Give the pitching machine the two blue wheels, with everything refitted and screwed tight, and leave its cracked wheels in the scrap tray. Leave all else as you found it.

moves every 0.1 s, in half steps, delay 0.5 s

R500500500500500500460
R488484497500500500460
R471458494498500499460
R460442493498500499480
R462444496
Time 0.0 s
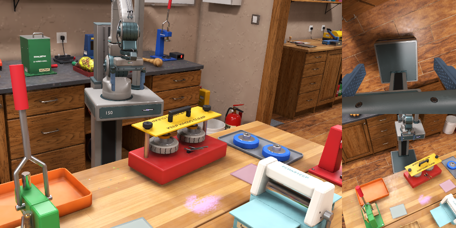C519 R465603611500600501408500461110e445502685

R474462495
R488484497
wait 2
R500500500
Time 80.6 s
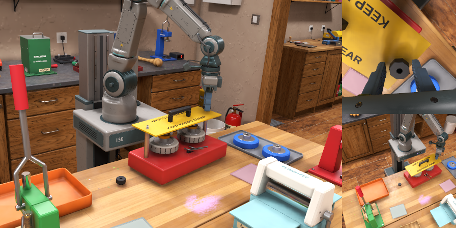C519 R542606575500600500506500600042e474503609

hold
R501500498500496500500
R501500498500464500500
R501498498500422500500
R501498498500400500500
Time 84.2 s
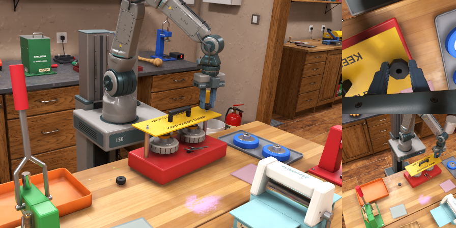C519 R542606575500600500585500553031e472503605

R514456494500528500500
R529468491500534500500
R543486487500536500500
R545500486500536500500
R547510486502538501500
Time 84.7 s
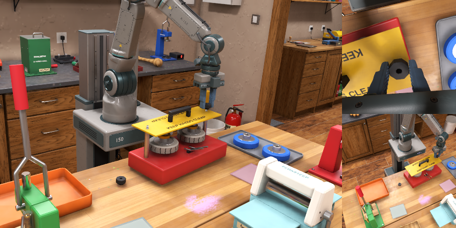C519 R543603574501600500586499552031e471503607

R545516486500538500500
R545520486500536500500
R543522487501536498500
R543522487501536498500
R544522485500538500500
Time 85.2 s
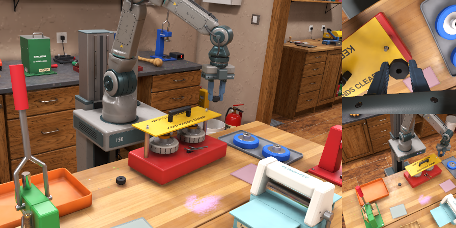C519 R552598572500600500598500522031e478505601

R545522487500536500500
R543524487500536500500
R541526488500536500500
R539530488501536498500
R534534489499538498500
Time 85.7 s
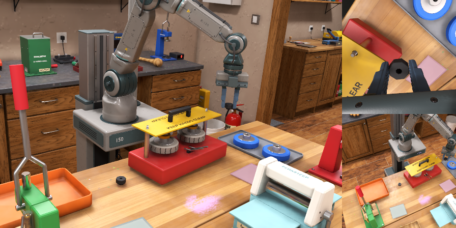C519 R564603568500600501599500487031e489510594

R532536490500538500500
R527540491500536500500
R525544492500536500500
R518546495500536500500
R514548495500536500500
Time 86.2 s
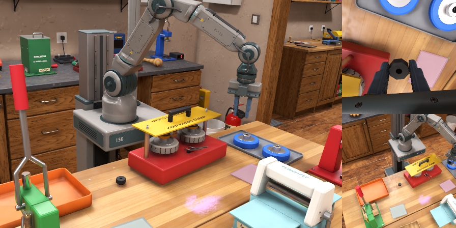C519 R576611565500600501589500454031e500517590

R511548497501536498500
R507548498501536498500
R502550499500536500500
R502552501500536500500
R501552502500536500500
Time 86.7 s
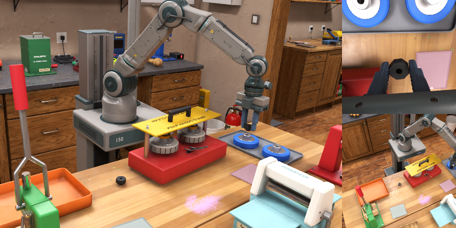C519 R582622563500600500567501426031e510523588

R500548500500536500500
R500544500500534500500
R500540500500528500500
R498534499500516500500
R498526499500506500515
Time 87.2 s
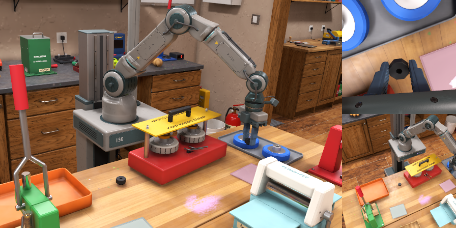C519 R584636562500600500538500408031e516529588

R500514500
hold
hold
hold
hold
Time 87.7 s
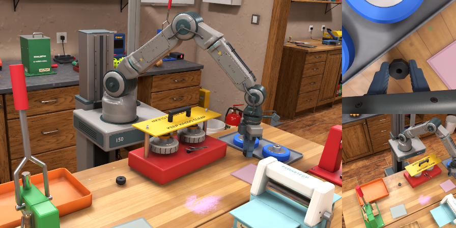C519 R584647562500600500515500401031e521533588

R500476500501506498500
R498452499501512498500
R496442499500522500500
R498448499500532500500
R494452498500536500500
R490450499500536500500
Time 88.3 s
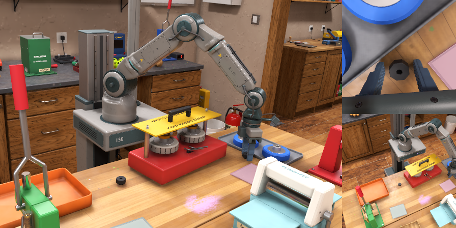C519 R584648563500600500515500401046e520532588

R487450496500536500500
R484454498499536502500
R478456496499538502500
R474458495500538500500
R471460494502536501500
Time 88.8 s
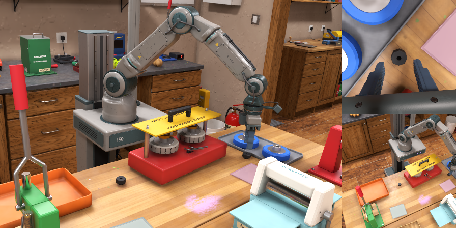C519 R583634562501600500489500401046e515526593

R467464493502536501500
R465468492500536500500
R460470493500536500500
R458472493500536500500
R457474490500536500500
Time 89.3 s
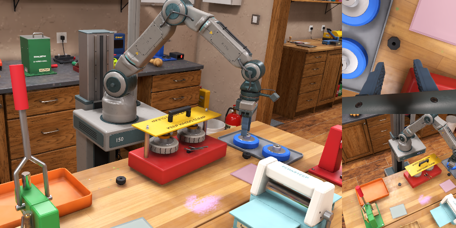C519 R577621561501600500455500411046e508519597

R457476490500536500500
R455478490500538500500
R455478492502538501500
R457476492502536501500
R457476490500536500500
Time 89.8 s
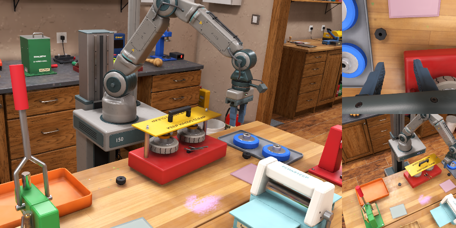C519 R567613559501600500427500431046e499513601

R457476490500536500500
R455476490499536502500
R457476492499536502500
R457478492500538500500
R457476490500538500500
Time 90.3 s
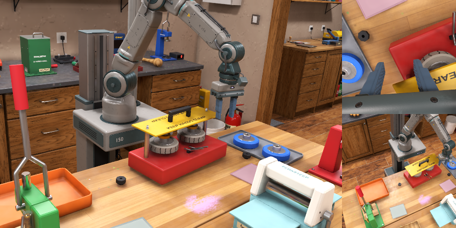C519 R555607556501600500408501461046e490509603

R455476490502536501500
R457476490500536500500
R455476490500536500500
R455476492500536500500
R457478492500538500500
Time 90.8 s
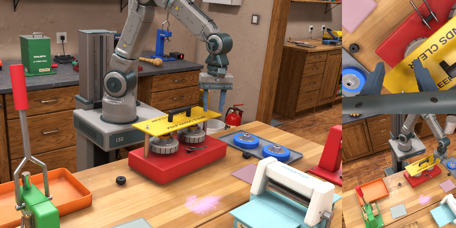C519 R543600554501600500400501495046e481505606

R457478492500536500500
R455480490500536500500
R453484489502536501500
R455494492502536501500
R458504493500534500500
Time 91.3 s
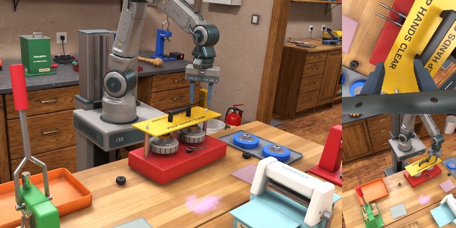C519 R531594551501600500404501530046e471503609

R471514494500528500500
R487518496500520500500
R497514497499510502500
hold
hold
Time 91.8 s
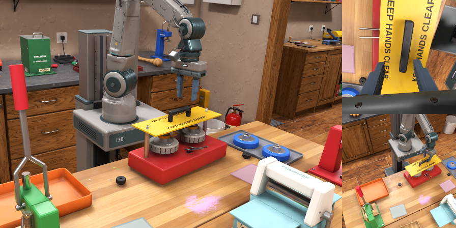C519 R519590549501600500420500560046e463502610

hold
R505518505
R508536508500502500500
R506544508
R503540503
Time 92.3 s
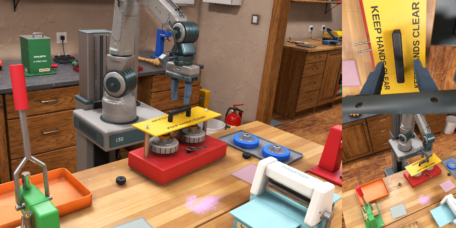C519 R516593548500600500428500570046e463502610

R502532501
R500524500
R500514500
R500504500
hold
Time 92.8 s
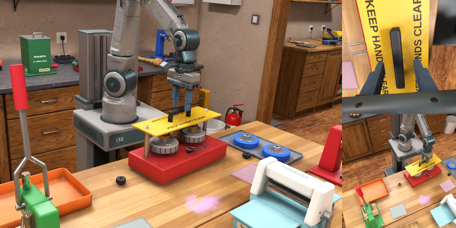C519 R517602549500600500429500570046e467502609

R500498500500500500460
R500498500500500500460
R500500500500500500460
R500500500500500500484
R500498500
R500486500
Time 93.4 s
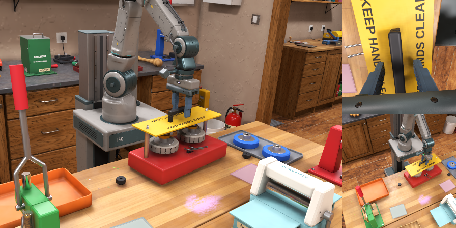C519 R518605549500600500429500570046e469502608

R500472500
R498464499
R498464501
R500476500
hold
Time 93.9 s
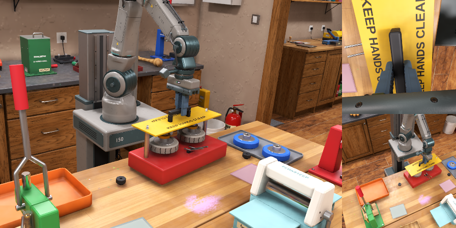C519 R518605549500600500429500570016e468502608

hold
hold
R503482482
R509468461
R517482432
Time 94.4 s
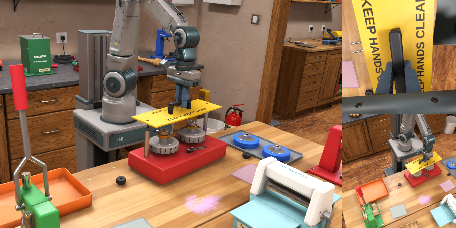C519 R518597549500600500429500570016e465502610

R520508412
R523524403
R522528404e582534442
R522528406
R524530405
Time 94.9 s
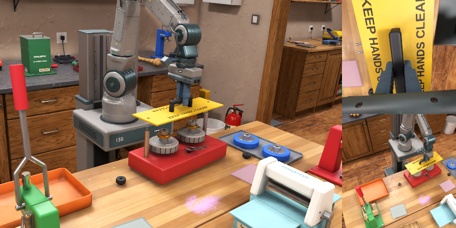C519 R519593544500600500429500570016e470503607

R522532404
R522536406
R519546414
R518562426
R513578444
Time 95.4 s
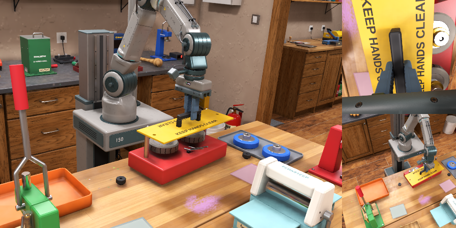C519 R526600518500600500429500570016e491512590

R511588461
R506596479
R502596492
R500586500501500498500
R501570502
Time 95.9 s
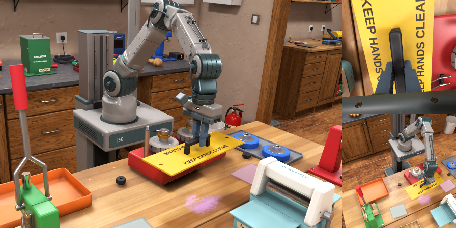C519 R531614495500600500429500570016e503528571

R500548500
R499532502500500500515
R499514502
hold
hold
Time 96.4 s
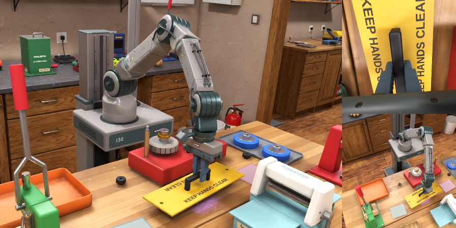C519 R532639491501600500429500570016e508538563

hold
hold
R499470502500500500517
R496440507500504500500
R481428532500510500500
R464432554499518502500
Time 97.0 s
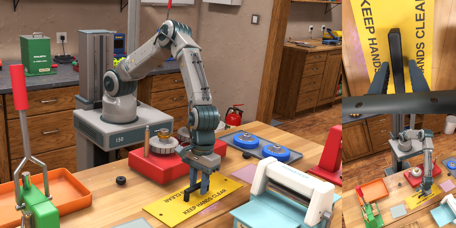C519 R532644491501600500429500570031e508540562

R454434568499520502500
R453438574500520500500
R452442576502522501500
R452444576502522501500
R452444576502520501500
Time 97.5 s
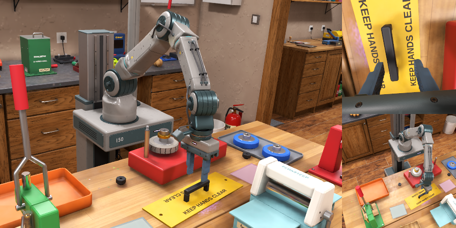C519 R528631497500600500434500575048e504529570

R450444577502520501500
R450448577501522502500
R452458576499522502500
R463486560500516500500
R475512539502512501500
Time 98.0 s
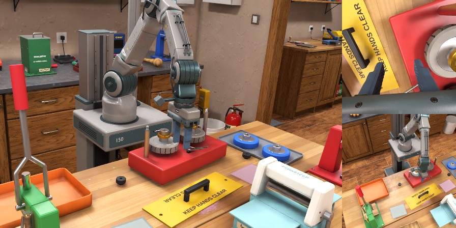C519 R515615518501600500450501587048e491512590

R489518518
hold
hold
hold
R500508500500492500500
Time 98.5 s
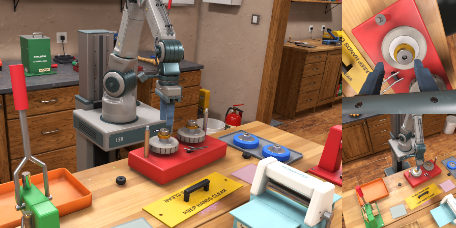C519 R504608535501600500465501594048e474504603

R499518502500484500500
R499524502500478500500
R500526500500478500500
R500528500500484500500
R498526499
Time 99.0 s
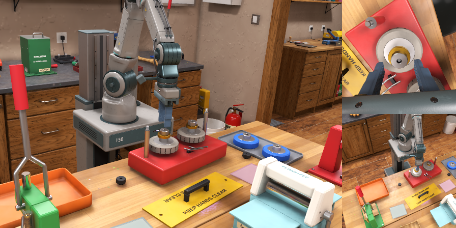C519 R504610535500600500463500593048e474504603

R500514500500498500500
R500504500
hold
R500500500500500500460
R500500500500500500460
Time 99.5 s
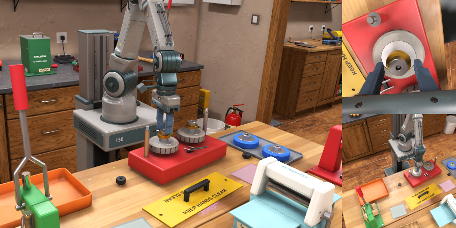C519 R504617536500600500450500587048e478505601

R499500502502500501468
R499500502500500500500
hold
hold
R499500502500458500500
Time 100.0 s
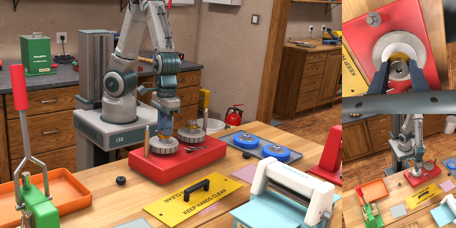C519 R504617535500600500450500586031e478505600

R499500502500416500500
R498500501499398502500
R498500501499398502500
R498500501499396502500
R498500501499396502500
R498500501499398502500
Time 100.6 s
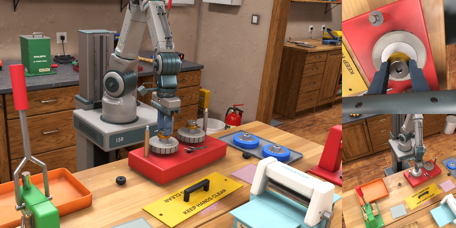C519 R504617535500600500433500574031e477505600

R498500501499398502500
R498500501499398502500
R498500501499398502500
R498500501499398502500
R496500501499398502500
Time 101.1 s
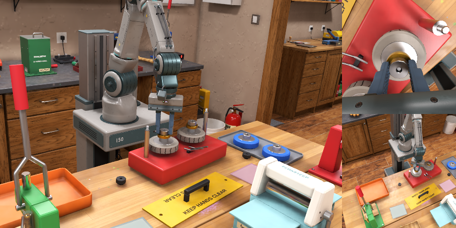C519 R504617535501600500401501488030e475505599

R496500501498398501500
R496500501498398501500
R496500501498398501500
R496500501498398501500
R496500501498398501500
